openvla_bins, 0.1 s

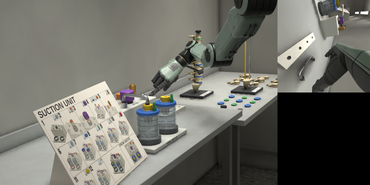R 95 -6 2213, -51 70 50, -52 20 -83, 82, tips 20 -13 147, 20 123 149, 8 53 90, -13 49 80. Base. Camera 568, -4 -98 -22

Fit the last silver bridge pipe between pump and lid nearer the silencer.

128 134 130 128 128 128 181 128 128 128 128 128 128 128 128 128 128 128 128 128 128 128
